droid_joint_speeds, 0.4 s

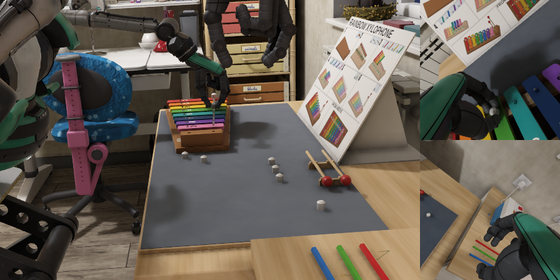R joints 126 71 -64 118 86 -97 46, 505 -261 299, 0 0 -100, 100 0 0, 36, tips 15 21 124, 24 73 125, 6 72 125, -10 40 66, -21 39 60. L joints 79 109 -65 115 90 -44 11, 487 476 69, 0 0 -100, -100 0 0, 9, tips 16 -36 124, 24 -60 125, 6 -59 125, -10 -43 56, -22 -41 51. Torso joints 87. Camera 434 -939 403, 3 96 -29, 100 -4 -5

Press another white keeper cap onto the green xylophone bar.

[0.00, 0.00, 0.00, 0.00, 0.00, 0.00, 0.00, 0.62, 0.000, 0.000, 0.000, 0.000, 0.000, 0.000, 0.000, 0.000, 0.000, 0.000, 0.000, 0.000, 0.000, 0.000, 0.000, 0.00, 0.00, 0.01, 0.00, 0.00, -0.01, 0.00, 0.83, 0.000, 0.009, 0.001, 0.000, -0.010, 0.000, 0.000, -0.013, 0.000, 0.001, 0.000, 0.003, -0.001, 0.001, 0.003, 0.000]
